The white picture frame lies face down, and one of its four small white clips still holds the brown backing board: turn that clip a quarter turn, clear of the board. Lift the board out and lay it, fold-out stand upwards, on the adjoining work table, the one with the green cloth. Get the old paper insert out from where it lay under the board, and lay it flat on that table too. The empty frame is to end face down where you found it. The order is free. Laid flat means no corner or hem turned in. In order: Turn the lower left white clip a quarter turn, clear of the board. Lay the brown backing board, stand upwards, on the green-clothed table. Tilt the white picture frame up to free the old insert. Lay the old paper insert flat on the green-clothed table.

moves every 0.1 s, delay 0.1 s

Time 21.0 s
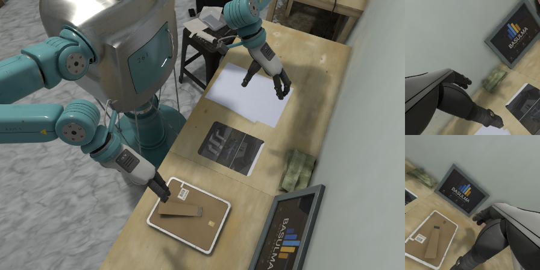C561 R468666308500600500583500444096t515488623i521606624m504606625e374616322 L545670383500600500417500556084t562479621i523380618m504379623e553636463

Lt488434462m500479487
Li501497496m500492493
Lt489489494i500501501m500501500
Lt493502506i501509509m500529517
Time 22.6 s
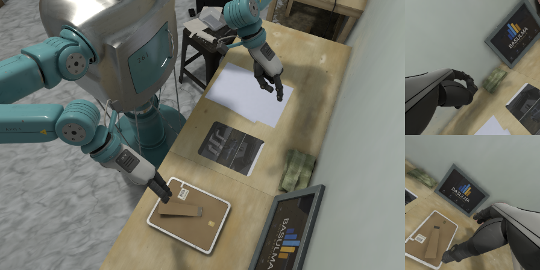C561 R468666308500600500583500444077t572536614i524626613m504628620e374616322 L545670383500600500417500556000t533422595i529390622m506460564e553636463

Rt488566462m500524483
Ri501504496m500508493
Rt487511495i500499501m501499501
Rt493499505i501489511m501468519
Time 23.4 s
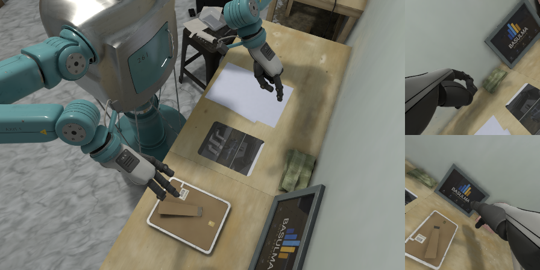C561 R468666308500600500583500444000t548589590i529621617m505552605e374616322 L545670383500600500417500556000t532422594i529390622m506460564e553636463

Rt488494503i500494502
Rt496497500i500497500m500501493
Rt500498500
R502501500500498500500 L498501498500501500500
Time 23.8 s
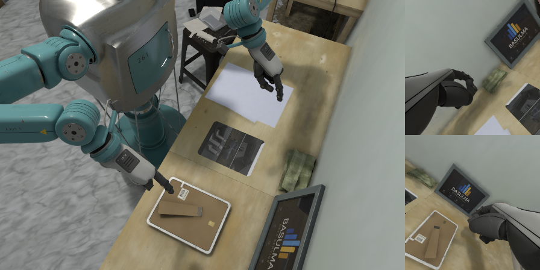C561 R468666308500600500583500444000t532580594i529610621m506540565e374616322 L545670383500600500417500556000t532422594i529390622m506460564e553636463

R505503500500496499500m500500499 L494503495499503501500
R510506500500492498500t500499500 L487508490497507502500
R514508500499488497500 L481512485496511502500
R518511500499485496500 L476517480496514502500
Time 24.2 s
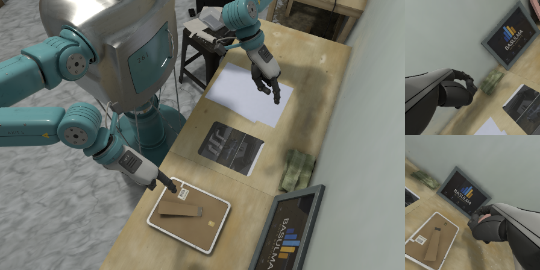C561 R471668308502600500588498452000t533578595i529610621m506540564e376619320 L541672380498600498421500561000t532422594i529390622m506460564e552639461

R520512499500483496500 L472521476496516501500
R521513500500482496500 L470524474495516500500
R520513501500481496500 L470526473495516499500e494516485
R519515502499482495500 L470528473495517498500
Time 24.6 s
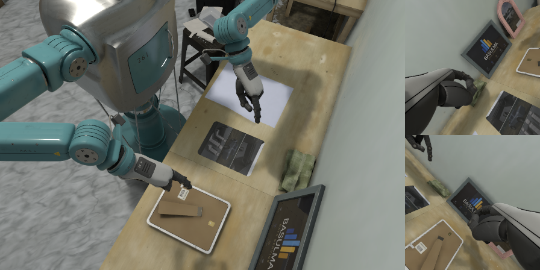C561 R480673308507600500597493475000t533578594i529610621m506540564e381620316 L529681369496600492437504578000t532422594i529390622m506460564e550646455

R517519503499482494500 L471529472495517498500
R511525506499483493500 L471530472496517497500
R504532509499484491500 L472530472496516496500
R493538514499487490500 L471531472495516496500e486517481
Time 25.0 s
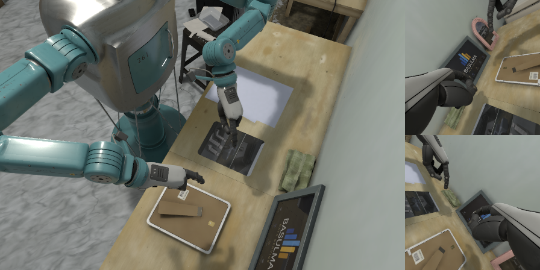C561 R486682310515599502599484501000t533578594i529610621m506540564e384627313 L517694357498599487459511590000t532422594i529390622m506460564e545655447

R482542519500491490500 L471531472495516496500
R475543523501496490500e458593525 L472532472495516495500
R470542523501500491500e458595542 L473533473496516495500
R467542520500503492500e461575554 L478535478496513496500
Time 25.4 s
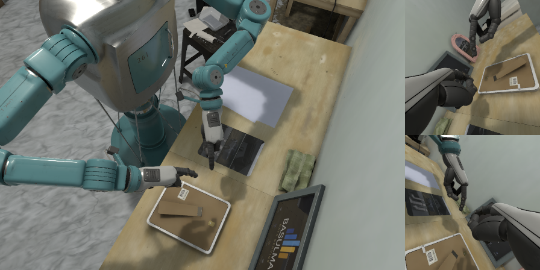C561 R479700319530595504595470511000t533578594i529610621m506540564e369660323 L505707344501598481482519597000t532422594i529390622m506460564e538662439

R468542519500503493500 L485536485497509498500
R475543516501503494500 L491532491498505499500
R484544510 L496524496
R492538505500500499500 L500514499
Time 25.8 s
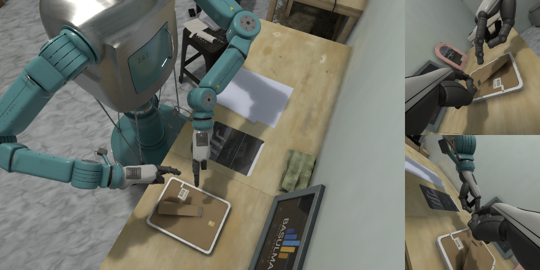C561 R467718326539592503592461507000t533578594i529610621m506540564e358677342 L499721338501597478494522597000t532422594i529390622m506460564e533670436

R497528502500500499500 L501505500500500500500
R500516501 L500501500
L500500500
R500501500
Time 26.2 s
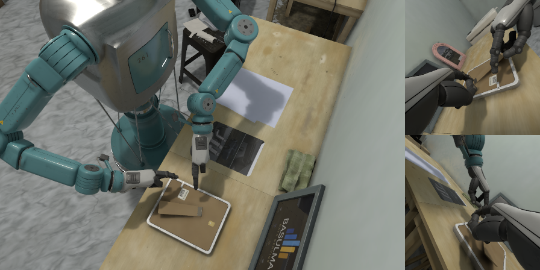C561 R466728327540591503591459507000t533578594i529610621m506540564e359680345 L499724338502597478495522597000t532422594i529390622m506460564e532670436

hold
hold
R500503499 L501503499
R501507498 L501509498
R502512498 L501515498
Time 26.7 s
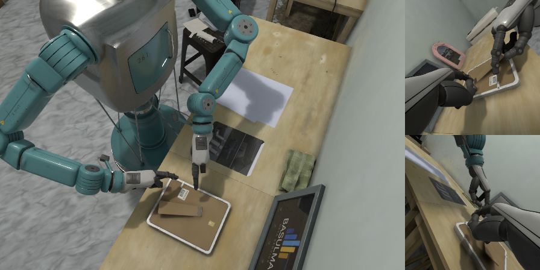C561 R466729326540591503591460507000t533578594i529610621m506540564e359681345 L499725338501597478494522597000t532422594i529390622m506460564e532671436

R501515497 L502518497e492515502
R501515498 L501518498e491518503
R501513499 L501516499e492516503
R500509500 L501510500e494510503
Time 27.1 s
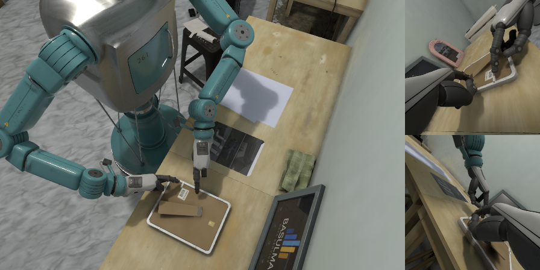C561 R466735326540591503591460507000t533578594i529610621m506540564e361684346 L499732337501598478494522597000t532422594i529390622m506460564e529678437

L500504500
hold
hold
hold
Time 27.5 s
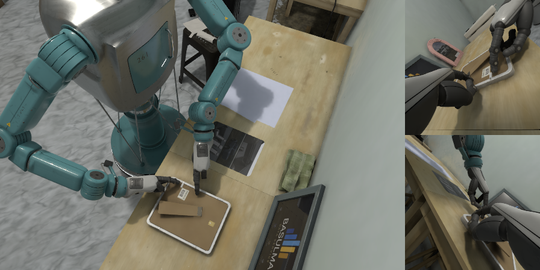C561 R466736326540591503591460507000t533578594i529610621m506540564e362685346 L499734337501597478494522597000t532422594i529390622m506460564e528679437

L500503500
L500508500
L500511500
L500511500
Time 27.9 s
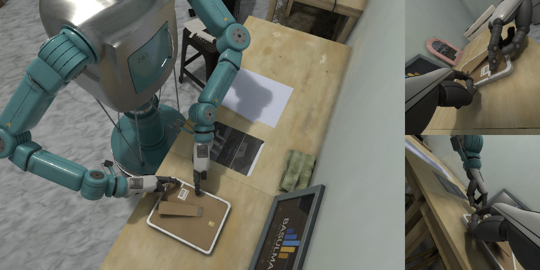C561 R466736326540591503591460507000t533578594i529610621m506540564e362685346 L499736337501597477495523597000t532422594i529387621m506460564e527680437

L501512501i499503501
L501513501
L501513501i499507503
L501513501i499508503
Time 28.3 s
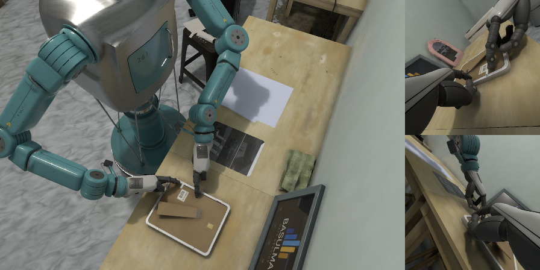C561 R466736326540591503591460507000t533578594i529610621m506540564e362685346 L499737337501597474495526596000t532422594i529382618m506460564e526682438

L502514501i499512504
L502514501i499513505
L502514502i499515506
Li499516507
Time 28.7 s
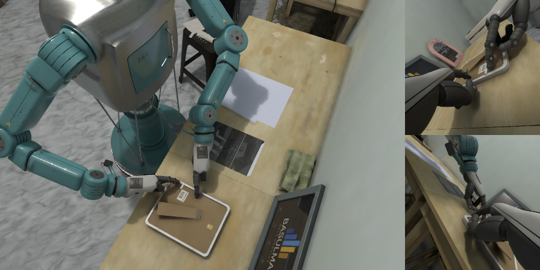C561 R466736326540591503591460507000t533578594i529610621m506540564e362685346 L499738336501596472495528596000t532422594i529381617m506460564e525683439

Li499517507
Li498519507
Li498520508
L501515502i498521508
L502516502i498522508
